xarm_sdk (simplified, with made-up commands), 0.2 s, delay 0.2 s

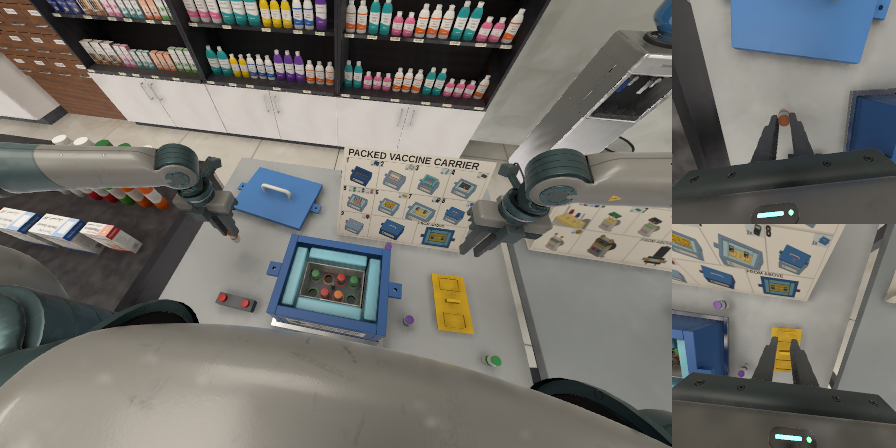R 427 -282 177, 0 0 -100, -1 -100 0, 24. L 399 384 116, 0 0 -100, 9 -100 0, 20. Base. Camera 124 11 695, 52 10 -85, 18 -98 0
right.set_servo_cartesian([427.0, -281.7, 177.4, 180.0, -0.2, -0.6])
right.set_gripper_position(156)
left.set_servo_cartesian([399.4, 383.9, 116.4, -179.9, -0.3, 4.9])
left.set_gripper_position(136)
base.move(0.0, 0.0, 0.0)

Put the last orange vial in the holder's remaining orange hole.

right.set_servo_cartesian([426.0, -281.3, 177.9, 180.0, -0.2, -0.6])
left.set_servo_cartesian([398.4, 384.4, 116.7, -179.9, -0.2, 4.9])
left.set_gripper_position(70)
base.move(-13.4, 54.9, -8.7)
